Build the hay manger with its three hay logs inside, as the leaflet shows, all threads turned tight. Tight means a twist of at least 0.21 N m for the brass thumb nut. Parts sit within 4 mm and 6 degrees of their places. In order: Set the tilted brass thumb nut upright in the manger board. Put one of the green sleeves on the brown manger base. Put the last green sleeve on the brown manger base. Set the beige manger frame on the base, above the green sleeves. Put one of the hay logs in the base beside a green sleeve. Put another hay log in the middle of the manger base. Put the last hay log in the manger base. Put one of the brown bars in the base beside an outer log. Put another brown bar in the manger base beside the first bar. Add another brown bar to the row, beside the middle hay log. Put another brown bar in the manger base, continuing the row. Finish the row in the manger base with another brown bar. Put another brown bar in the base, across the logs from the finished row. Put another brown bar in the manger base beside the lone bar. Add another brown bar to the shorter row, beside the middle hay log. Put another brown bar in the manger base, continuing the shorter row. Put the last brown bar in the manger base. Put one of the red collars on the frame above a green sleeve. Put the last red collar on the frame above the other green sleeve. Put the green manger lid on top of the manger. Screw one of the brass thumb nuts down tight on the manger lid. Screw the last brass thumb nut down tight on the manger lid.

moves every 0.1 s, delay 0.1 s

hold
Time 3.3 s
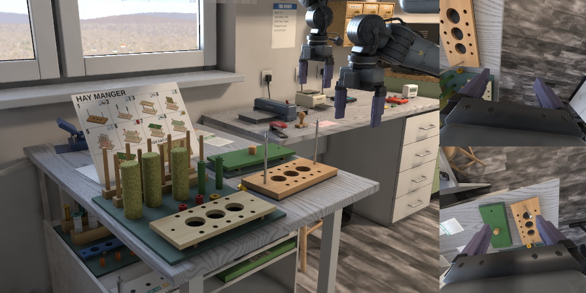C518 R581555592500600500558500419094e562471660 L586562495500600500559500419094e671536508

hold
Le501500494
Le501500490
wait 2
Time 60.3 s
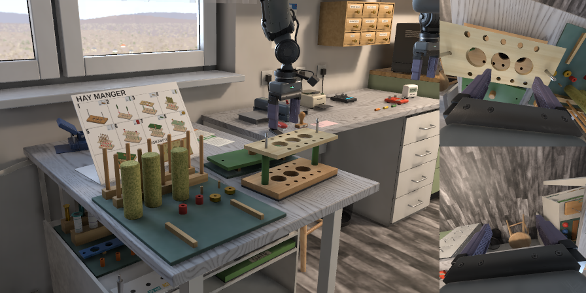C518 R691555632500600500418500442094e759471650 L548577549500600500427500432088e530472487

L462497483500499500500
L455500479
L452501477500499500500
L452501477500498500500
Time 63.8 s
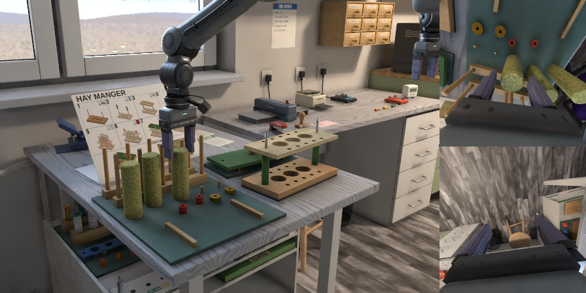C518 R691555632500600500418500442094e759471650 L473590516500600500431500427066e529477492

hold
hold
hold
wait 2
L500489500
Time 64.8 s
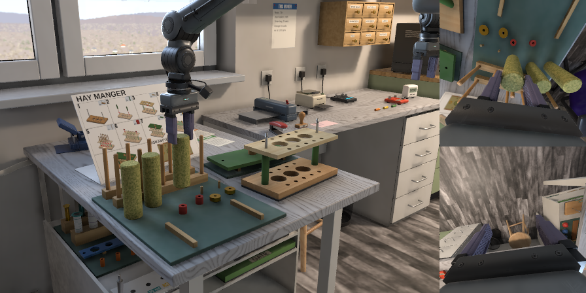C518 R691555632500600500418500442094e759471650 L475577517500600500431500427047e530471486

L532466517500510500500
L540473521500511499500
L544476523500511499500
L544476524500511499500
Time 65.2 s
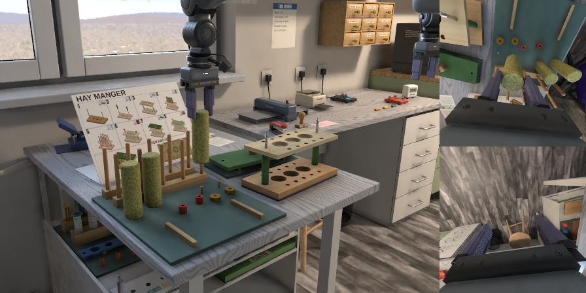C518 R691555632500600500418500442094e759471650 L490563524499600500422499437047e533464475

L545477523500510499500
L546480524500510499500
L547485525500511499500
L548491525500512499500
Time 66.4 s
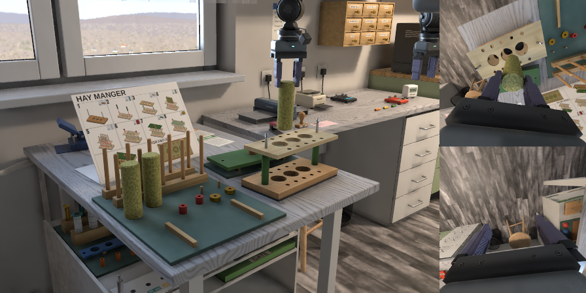C518 R691554632500600500418500442094e759471650 L554549556500600500401500485047e528463489

L533498517500509500500e493487541
L525502513500506500500e496489533
L517507509e498494524
L509511504e500501514
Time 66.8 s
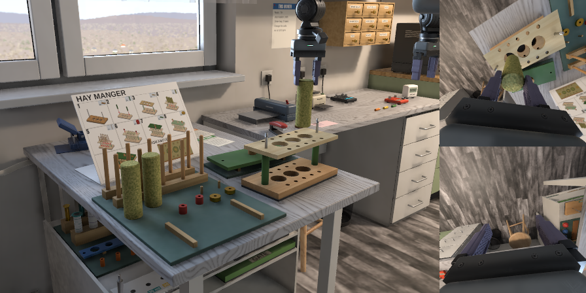C518 R691554632500600500418500442094e759471650 L568549563500600500400500497047e526459507

L503512502e500503507
L501507500e500504501
L500502500e500503499
Le500501499
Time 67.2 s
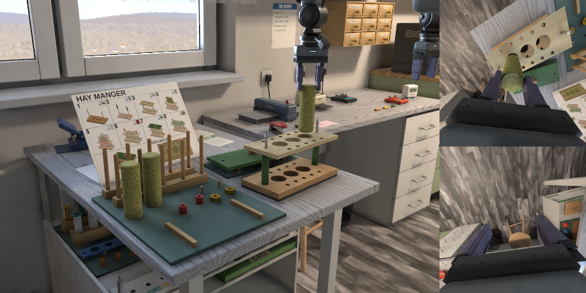C518 R691554632500600500418500442094e759471650 L569553563500600500400500497047e526459511

hold
L500499500500501500500
hold
hold
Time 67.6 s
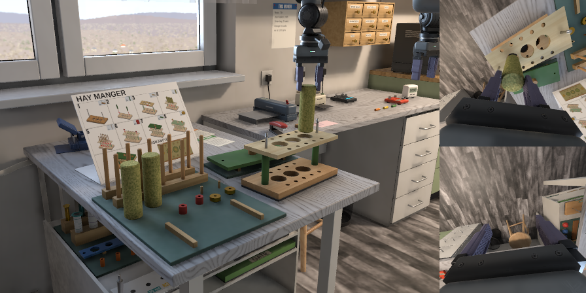C518 R691555632500600500418500442094e759471650 L569553563500600500400500497047e526460511

hold
L499506500
L499511500
L500511499
L501507500
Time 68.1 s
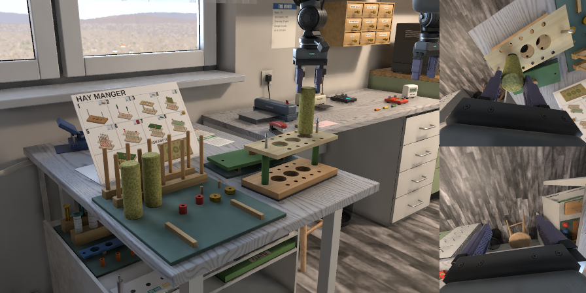C518 R691555632500600500418500442094e759471650 L569556564500600500400500497047e526461511

L500506500
L500508500
L500514499
L500522500
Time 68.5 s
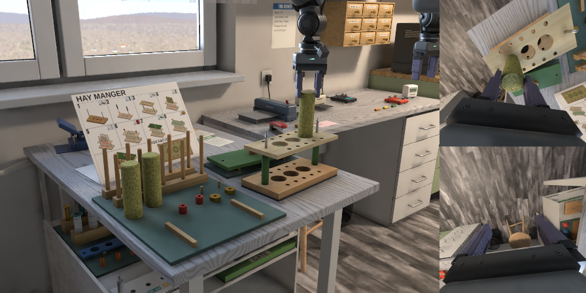C518 R691555632500600500418500442094e759471650 L569559563500600500400500497047e526463512

L500529500e501511506
L500534500
L500535500
L501533500
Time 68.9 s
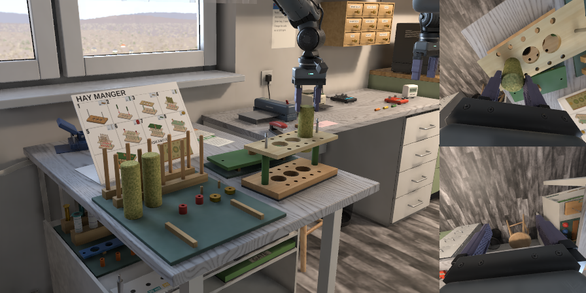C518 R691554632500600500418500442094e759471650 L569572563500600500400500497047e526468515

L500526500
L500518500
L500512500
L500510500
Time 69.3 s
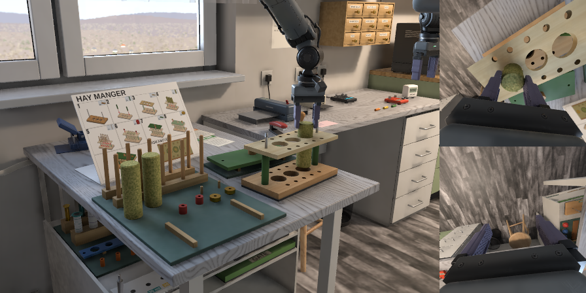C518 R691555632500600500418500442094e759471650 L569584563500600500400500497047e528475517

L499510500
L499510500
L500508500
L500506500
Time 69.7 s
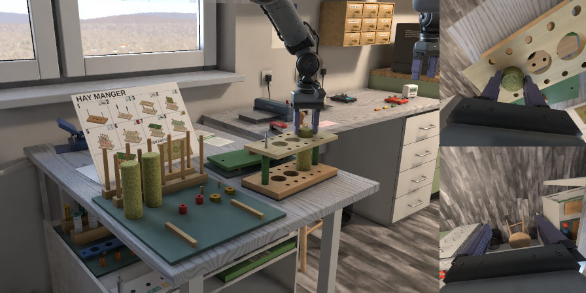C518 R691555632500600500418500442094e759471650 L569588563500600500400500497047e528477517

L500503500
hold
hold
L500500500
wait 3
L500500500500500500511
hold
hold
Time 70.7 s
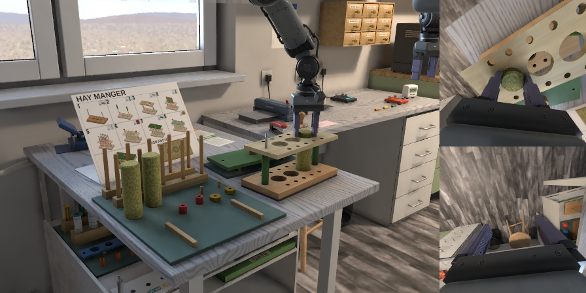C518 R691555632500600500418500442094e759471650 L569590563500600500400500497047e528478517

hold
hold
hold
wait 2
L500490500
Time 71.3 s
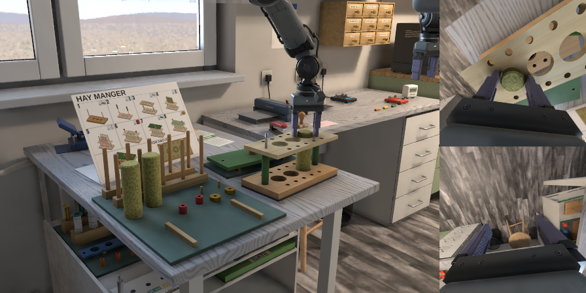C518 R691555632500600500418500442094e759471650 L569590563500600500400500497058e528478517

L499480499
L491477495
L483481491500500500508
L471488485
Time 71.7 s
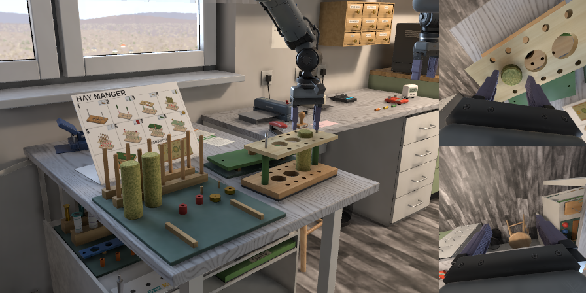C518 R691554632500600500418500442094e759471650 L568583563500600500400500497058e527475514

L461495479
L454497475
L452498474e505488462
L451498474e506488467
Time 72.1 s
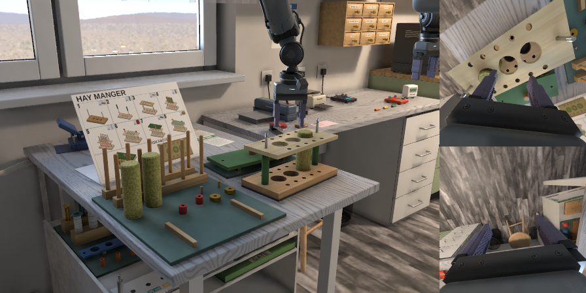C518 R691555632500600500418500442094e759471650 L552580554500600500400500498066e527469498

L451498475e507491470
L452498474e507493475
L452498474
L451498474
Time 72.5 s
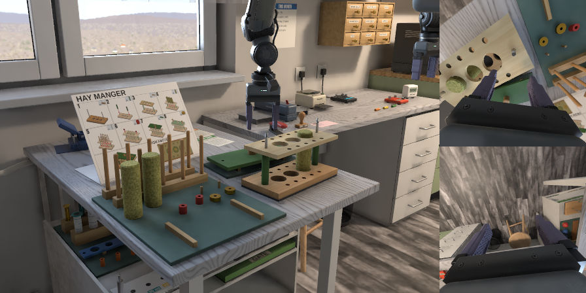C518 R691555632500600500418500442094e759471650 L530579543500600500400500498066e530465484

L451498474
L452498474
L452498474
L451498475
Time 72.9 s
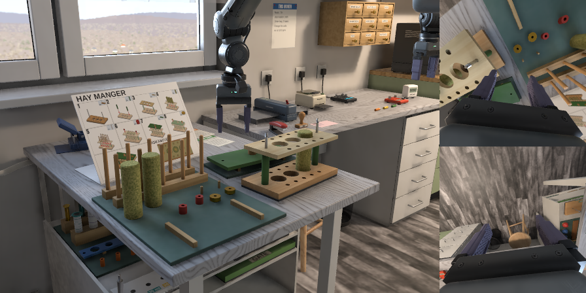C518 R691555632500600500418500442094e759471650 L508578532500600500400500498066e532464478

L451498475
L452498474
L452498474e494501516
L452498475e492503523
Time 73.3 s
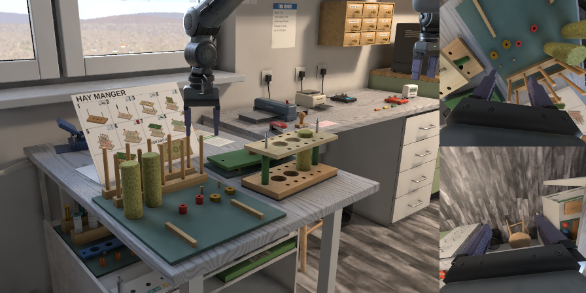C518 R691555632500600500418500442094e759471650 L489577523500600500400500498066e531465481

L451498476e491508530
L456499476
L462500479
L470503483
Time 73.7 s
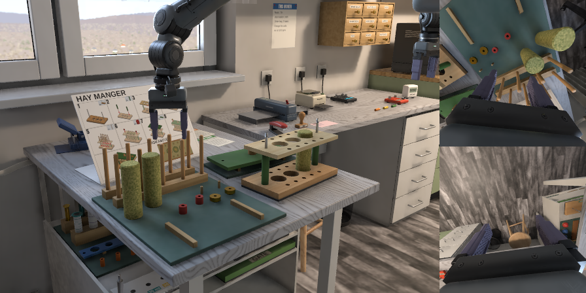C518 R691555632500600500418500442094e759471650 L468576512501600500400501498066e528468493

L478507489
L488511494
L495512497
L498508498
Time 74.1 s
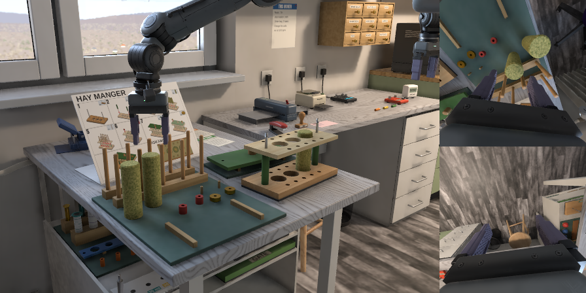C518 R691555632500600500418500442094e759471650 L456579506501600500400501498066e529480508

hold
hold
hold
hold
L499506500
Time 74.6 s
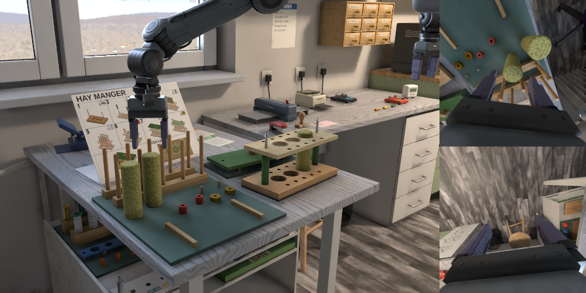C518 R691555632500600500418500442094e759471650 L455581505500600500400500498066e529483510

L499513501
L500516501
L499516500
L499513499
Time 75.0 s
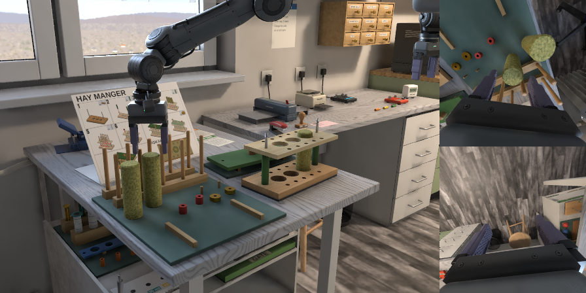C518 R691555632500600500418500442094e759471650 L455586506500600500400500498066e531488512

L500509500
hold
L499501500
hold
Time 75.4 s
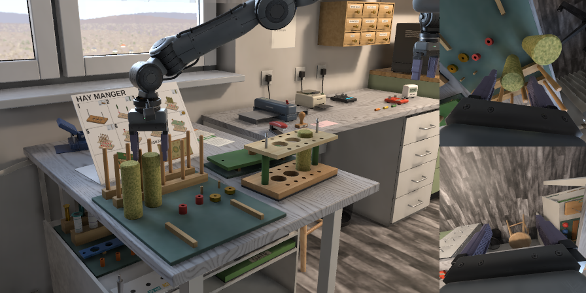C518 R691555632500600500418500442094e759471650 L455590505500600500400500498066e533493512

L500500500500499500470
hold
L500500500500500500500
hold
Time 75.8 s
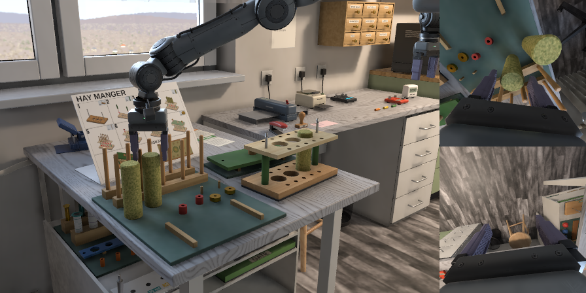C518 R691555632500600500418500442094e759471650 L455590505500600500400500497066e533493512

hold
hold
hold
hold
L499490500
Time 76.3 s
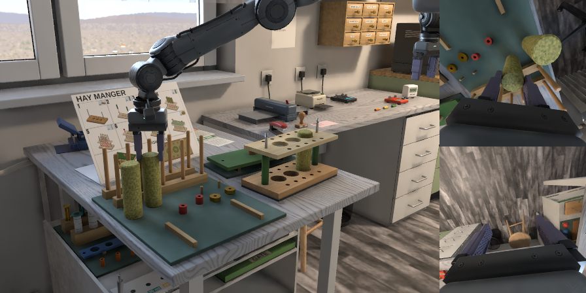C518 R691555632500600500418500442094e759471650 L455590505500600500400500497047e533493511

L500478500e490476500
L503466502e484455487
L510459504e485442466
L520462509500501499500
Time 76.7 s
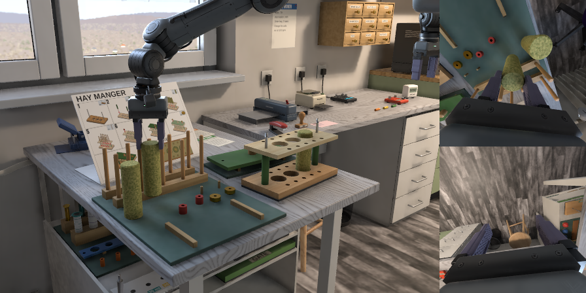C518 R691554632500600500418500442094e759471650 L456579506499600500400499497047e529482509

L527470513500503499500
L533475516500504499500
L539477520501503499500
L543479521501503500500
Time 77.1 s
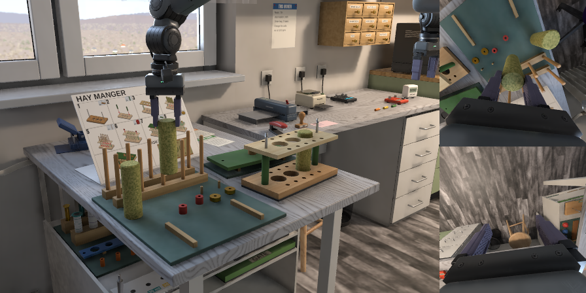C518 R691555632500600500418500442094e759471650 L468566512500600499400500501047e529464488

L545480522500503500500
L545480522500503499500
L544480523501504499500
L545480522501504499500
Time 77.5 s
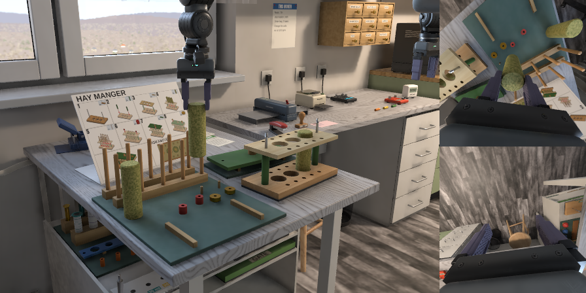C518 R691555632500600500418500442094e759471650 L485558520499600500400499504047e534460473

L545480522500503499500
L545479522500503499500
L545479522500503499500
L545481522500503500500
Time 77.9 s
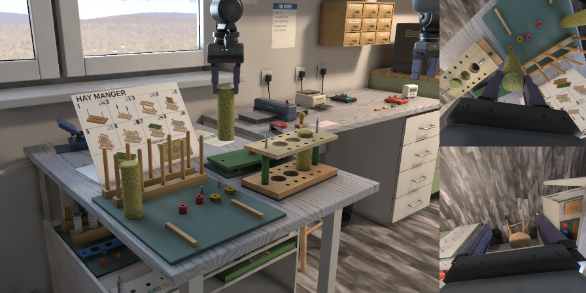C518 R691555632500600500418500442094e759471650 L508548530500600500401500510047e537459467

L546482523500504500500
L547486523500504499500
L547493524500503499500
L548501523500503499500
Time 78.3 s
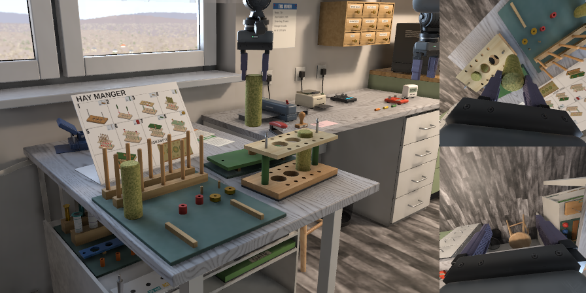C518 R691555632500600500418500442094e759471650 L528542539499600500401499516047e536459468

Re499500500 L548508523500503499500e487497526
L546511522500503499500e486496531
L540511520500503500500e487498533
L534512516500503499500
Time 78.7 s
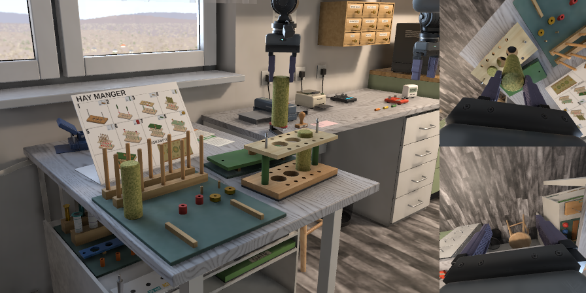C518 R691554632500600500418500442094e759471650 L548545549499600500402499520047e531458480

L524514512
L515515507501501500500
L507514503500501500500
L502510501
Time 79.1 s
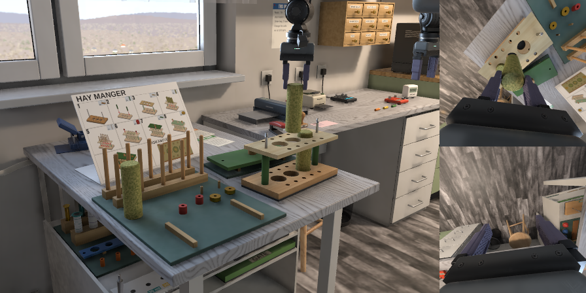C518 R691555632500600500418500442094e759471650 L558551553500600500403500523047e528459491

L500505500
hold
hold
hold
hold
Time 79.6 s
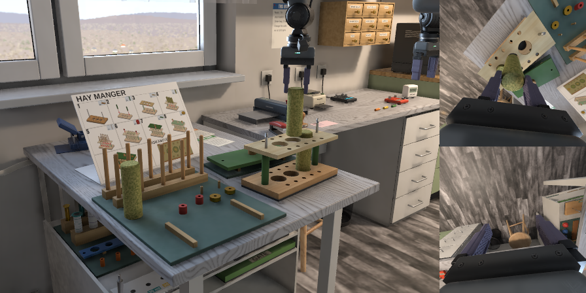C518 R691555632500600500418500442094e759471650 L558554553500600500403500523047e527460492

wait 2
L499505501
L499510501501500501500
L500510500
L500507500
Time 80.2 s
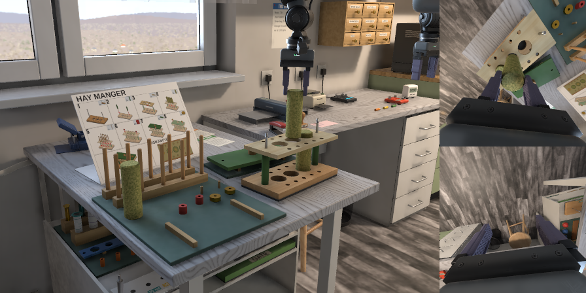C518 R691555632500600500418500442094e759471650 L558556553499600500403499523047e527461493

L500506500
L500508500
L500515500
L500523500
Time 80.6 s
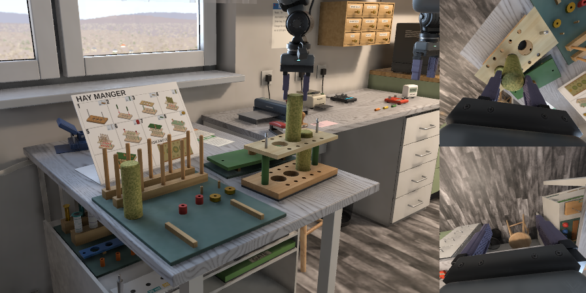C518 R691555632500600500418500442094e759471650 L558559553499600501403499523047e527462493

L500530500
L500533500e499509511
L500534500
L500532500
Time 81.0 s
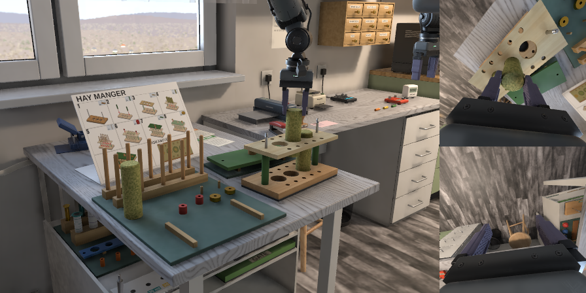C518 R691555632500600500418500442094e759471650 L558572553499600500403499523047e527467497

L500526499
L500518500
L500512501
L500509500
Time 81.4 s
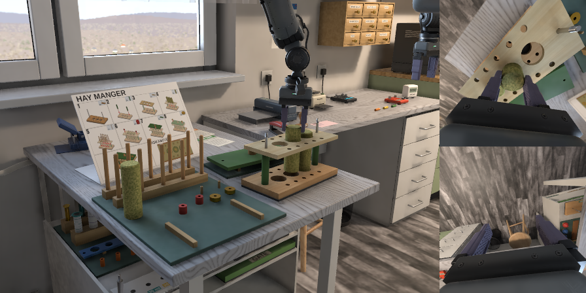C518 R691555632500600500418500442094e759471650 L558584553499600501403499523047e527472500

L500509500
L500510500
L500509500
L500506500
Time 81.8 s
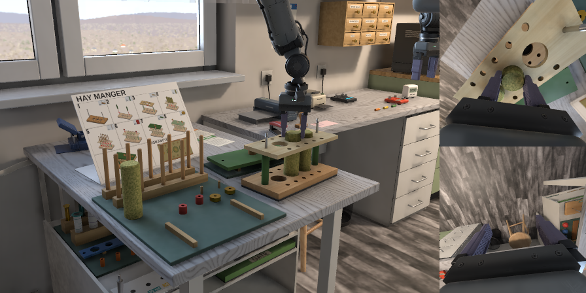C518 R691555632500600500418500442094e759471650 L558588553499600501403499523047e527474502

hold
hold
L500500500500500500511
hold
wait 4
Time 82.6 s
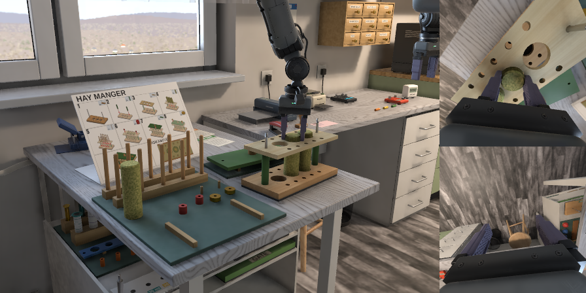C518 R691555632500600500418500442094e759471650 L558590554499600501403499523047e528475502

hold
hold
hold
hold
L499490500
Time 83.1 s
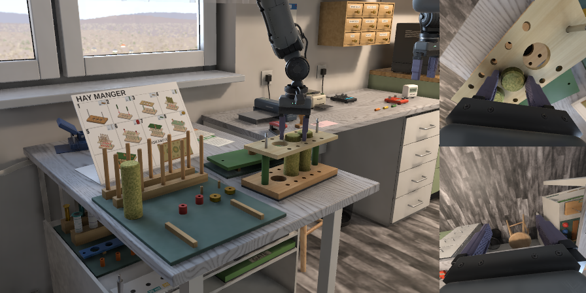C518 R691555632500600500418500442094e759471650 L558590553499600501403499523058e528475502

L498480499
L492476495
L485477491500500500508
L475481484500499500500
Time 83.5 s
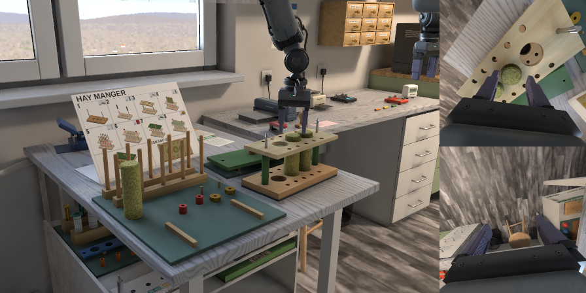C518 R691555632500600500418500442094e759471650 L556583553499600501403499523058e527471498

L465485478499499499500
L459488475499499499500
L457490474
L456495473500499500500
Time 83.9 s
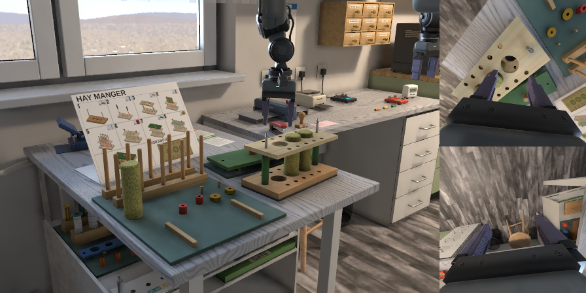C518 R691555632500600500418500442094e759471650 L542576544500600500402500522066e530466483

L455499472
L455500472500499500500
L456501473500498500500
L456503473
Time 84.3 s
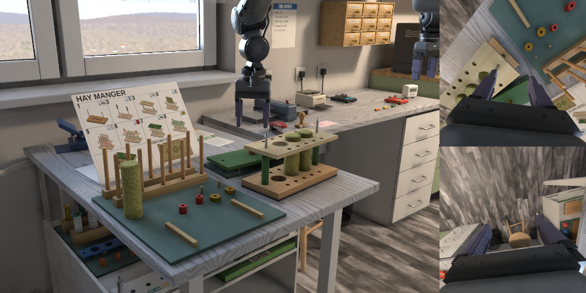C518 R691555632500600500418500442094e759471650 L522574532500600500402500521066e534463473

L455504473500499501500
L455505473500499501500
L455505473500499500500
L455505473500499500500
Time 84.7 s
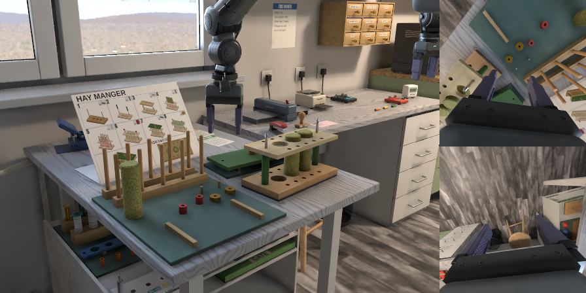C518 R691555632500600500418500442094e759471650 L502576520500600500402500519066e535463471

L455505473e492501514
L456505473500498501500
L455503474500498501500
L456505472
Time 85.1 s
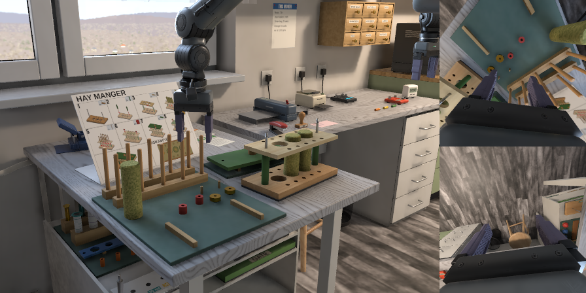C518 R691555632500600500418500442094e759471650 L482578509500600501401500517066e532464477

L457505473
L462505477499499501500
L469504481499498501500
L478503486
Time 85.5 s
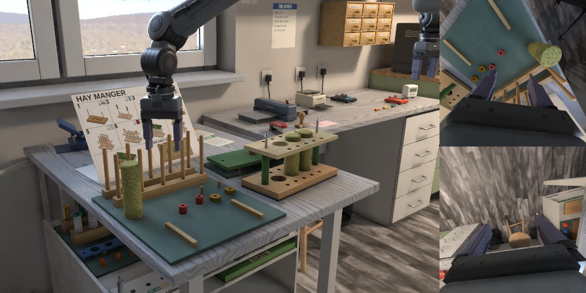C518 R691555632500600500418500442094e759471650 L463580498501600500401500516066e529472492

L486502492
L493501496
hold
hold
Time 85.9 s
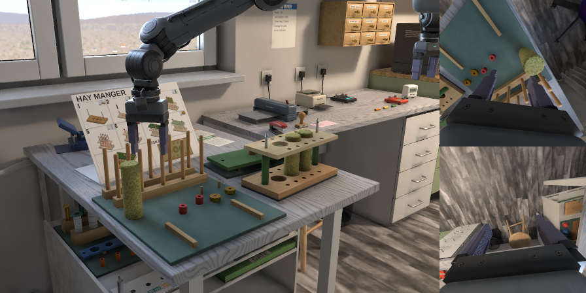C518 R691555632500600500418500442094e759471650 L457581494500600500401500515066e529481503

hold
B501500501
B509499506
B522499514
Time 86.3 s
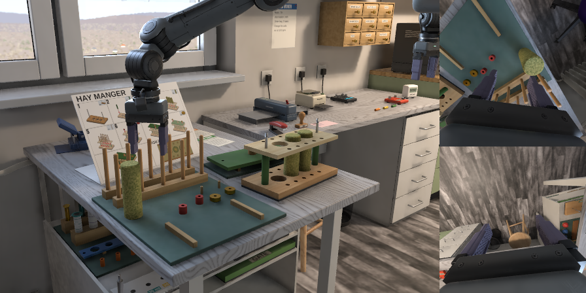C518 R691555632500600500418500442094e759471650 L456581494500600500401500514066e529481503

L498499503501500500500 B537498524
B548498531
B554497535
B554497535
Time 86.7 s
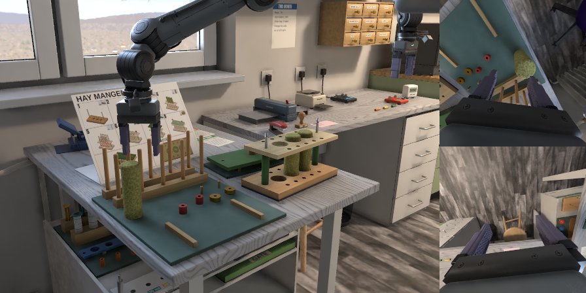C518 R674555649500600500423500436094e743471668 L451581492500600500400500506066e524481506

B548498531
B537498524
B522499515
B508500506
